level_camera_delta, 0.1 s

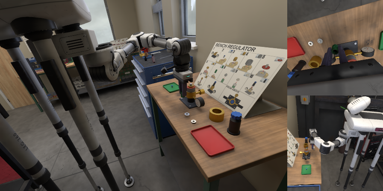R 146 330 609, 0 100 1, -22 -1 98, 20. Base. Camera 1282, -8 46 89, 99 17 0

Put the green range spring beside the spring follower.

R487540487500500500481 B500500500
